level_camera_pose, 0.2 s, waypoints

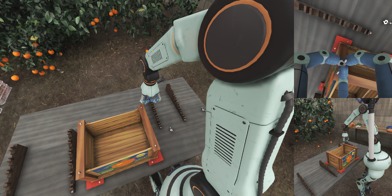R 16 527 395, 0 100 1, 16 1 -99, 10, tips 0 -15 132, 10 5 132, -10 6 132. Base. Head -18 52. Camera 721, 0 79 62, 100 0 0
R504632349500600501516501401010t500500500i500500500m500500500 B500500500 E500500

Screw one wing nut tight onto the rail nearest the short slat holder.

R495628342500600500533500406000t500506497i494496496m505497496
